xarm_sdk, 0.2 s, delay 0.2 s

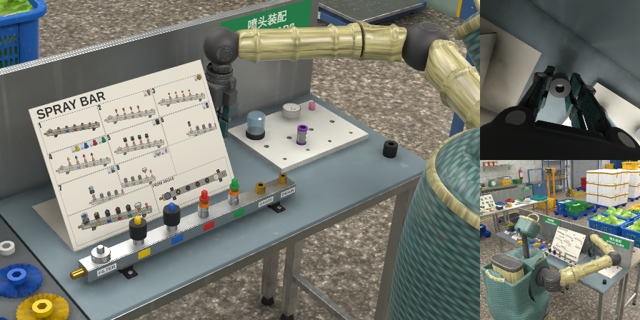R 843 -126 49, 6 3 -100, 11 -99 -2, 30. Base. Camera -344 1092 1050, 56 -63 -54, -72 -69 4
arm.set_servo_cartesian([842.9, -126.0, 49.1, -178.7, -3.3, 6.1])
arm.set_gripper_position(230)
base.move(0.0, 0.0, 0.0)

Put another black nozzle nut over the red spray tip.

arm.set_servo_cartesian([747.9, -135.8, 76.8, -180.2, -2.8, 35.7])
arm.set_gripper_position(157)
base.move(0.1, 0.0, 0.0)
